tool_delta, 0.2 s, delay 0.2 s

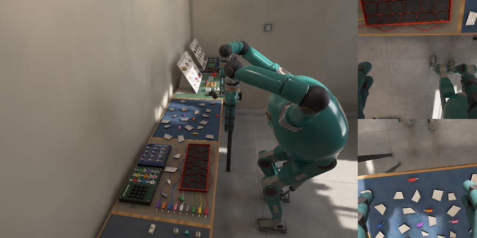R 242 560 1260, 0 100 0, -27 0 -96, 126, tips 0 -75 146, 12 74 147, -12 74 147. L 190 519 822, 0 100 0, 27 0 96, 126, tips 0 75 145, 12 -74 147, -12 -74 147. Base. Camera 786, -4 52 85, 100 8 0

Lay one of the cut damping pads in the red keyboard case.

R499501500500500500500 L501499501500500500500 B550561563
